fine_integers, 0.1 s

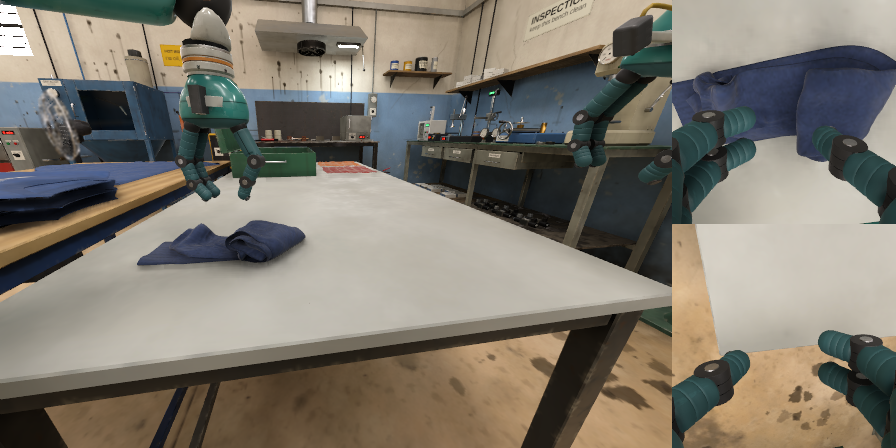R 480 -339 145, 18 1 -98, 97 18 18, 44, tips 0 -31 146, 12 30 146, -12 30 147. L 548 167 98, -1 1 -100, -9 -100 -1, 36, tips 0 27 146, 12 -26 147, -12 -26 147. Base. Head 0 20. Camera 187 0 173, 94 0 -34, 0 -100 0
48018,-33870,14545,19240,23035,1797,4383,0,-3098,14556,1152,2978,14648,-1152,3012,14679,54805,16715,9799,-31247,1400,115,3615,0,2725,14586,1151,-2601,14669,-1151,-2599,14696,0,0,0,4,3483

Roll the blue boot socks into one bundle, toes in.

48015,-33866,14554,19240,23034,1799,4425,0,-3134,14553,1151,3032,14641,-1152,3023,14672,54795,16478,9798,-31201,1539,117,3625,0,2736,14582,1151,-2612,14663,-1152,-2542,14683,5,-15,0,21,3492
